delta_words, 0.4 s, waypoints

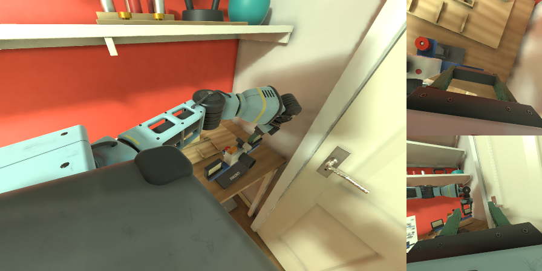R 366 354 -16, 5 -36 93, 100 1 -5, 62. L 260 418 518, -23 92 32, 79 -2 61, 81. Base. Head 51 39. Camera 616, 0 63 78, 100 0 0

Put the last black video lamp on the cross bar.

R right 0 tipaway 0 L down 8 tipnear 1 close 10 B500500500 E498500
